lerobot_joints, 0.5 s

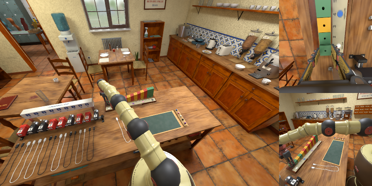R joints 3 73 5 30 0 71 -70, 884 -44 72, 0 -1 -100, -92 39 -1, 39. Torso joints 250. Base. Camera 48 140 946, 57 -45 -69, -61 -79 0
{"j1.pos": 2.9, "j2.pos": 73.2, "j3.pos": 5.3, "j4.pos": 30.2, "j5.pos": -0.4, "j6.pos": 70.7, "j7.pos": -69.8, "grip.pos": 30, "t1.pos": 249.6, "forward.pos": 0.0, "left.pos": 0.0, "turn_left.pos": 0.0}

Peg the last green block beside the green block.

{"j1.pos": 2.9, "j2.pos": 74.2, "j3.pos": 5.4, "j4.pos": 29.8, "j5.pos": -0.5, "j6.pos": 70.0, "j7.pos": -69.7, "grip.pos": 23, "t1.pos": 249.6, "forward.pos": 0.1, "left.pos": 0.1, "turn_left.pos": 0.0}
